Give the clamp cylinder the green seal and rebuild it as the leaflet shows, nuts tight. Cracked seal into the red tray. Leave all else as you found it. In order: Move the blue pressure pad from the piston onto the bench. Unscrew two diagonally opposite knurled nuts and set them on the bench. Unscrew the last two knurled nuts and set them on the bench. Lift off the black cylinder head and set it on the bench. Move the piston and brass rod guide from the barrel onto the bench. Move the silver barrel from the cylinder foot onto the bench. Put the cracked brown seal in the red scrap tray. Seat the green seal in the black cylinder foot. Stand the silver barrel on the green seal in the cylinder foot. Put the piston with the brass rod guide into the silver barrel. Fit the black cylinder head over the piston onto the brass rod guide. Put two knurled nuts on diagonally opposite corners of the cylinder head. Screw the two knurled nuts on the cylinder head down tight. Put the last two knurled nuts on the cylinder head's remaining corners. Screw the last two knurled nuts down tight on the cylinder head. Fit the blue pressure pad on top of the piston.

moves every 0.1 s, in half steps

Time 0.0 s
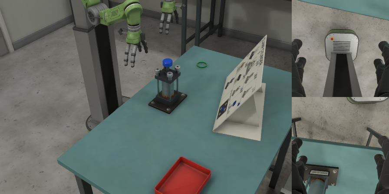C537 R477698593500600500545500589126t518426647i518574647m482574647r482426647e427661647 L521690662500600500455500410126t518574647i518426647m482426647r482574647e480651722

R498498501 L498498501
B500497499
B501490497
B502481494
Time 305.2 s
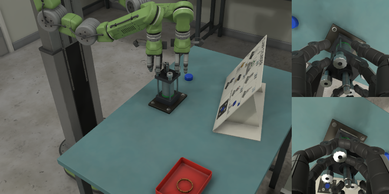C537 R500686546500600499515501599000t519493642i518502640m482515644r482484645e427647567 L529687548499600500486500401034t518525647i518475647m482474647r482526647e481636609

Rt500511494i500484491m500470484r500531482e499492498 L491496502499504498500
R484496503500502500500t500493502i500507503m500494498r500508497
R484498503500494500500t500488505i500516507m500504502r500497501 L493494503500494500500
R486498496500454500500t500485504i500520506m500508502r500493501 L492494509500454500500
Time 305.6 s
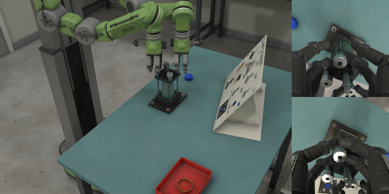C537 R499686546500600499515501599005t519487644i518508643m482517646r482481646e427646567 L529686548500600500486500401034t518525647i518475647m482474647r482526647e481636609

R490498488500410500500m500508502r500494501 L494496515502410499500
R497498484500388500500m500506501r500496500 L494500518502390499500
R506500485500394500500t500503501i500497501m500496500r500503500 L494500515500396500500
R507502489500436500500t500510500i500489500m500489499r500511499 L498502510498436501500
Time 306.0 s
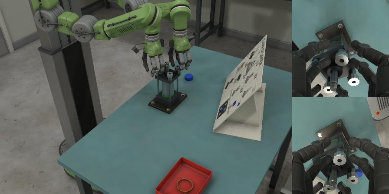C537 R498686543500600500446500584028t519478647i518522647m482524647r482476647e427643566 L527686551500600500554500416034t518525647i518475647m482474647r482525647e480640611

R503500497500480500500t500507500i500495500m500493499r500507500
R498498501500502500500t500509496i500486494m500484494r500515494 L498498501501502502500
R495498504500508500500t499518490i500472484m500466483r500531484 L497496500502508499500
R495498504500522500500t499528482i500460471m500452468r500545469 L499496498500522500500
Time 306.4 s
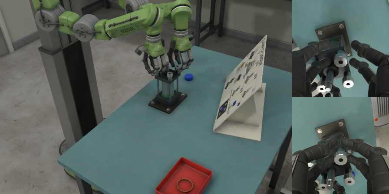C537 R499686543500600500440500580000t519492643i518504641m482519647r482482646e427643565 L527686551500600500560500420034t518525647i518475647m482474647r482525647e480640611

R495496507499536498500t500524484i500467474m500450464r500548465 L499498498500536500500
R493496508499546498500i500469476 L500498497500546500500
R492496506500548500500i500470477 L499498496500546500500
R493496503500532500500 L499496496500530500500
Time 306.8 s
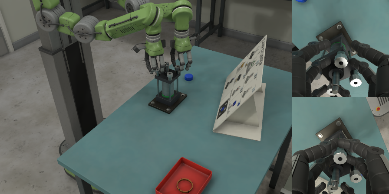C537 R499687544500600500465500594000t519493642i518502640m482517646r482482646e427644566 L528686551499600500533500406034t518525647i518475647m482474647r482525647e481638610

R493496501500514500500
hold
hold
hold
hold
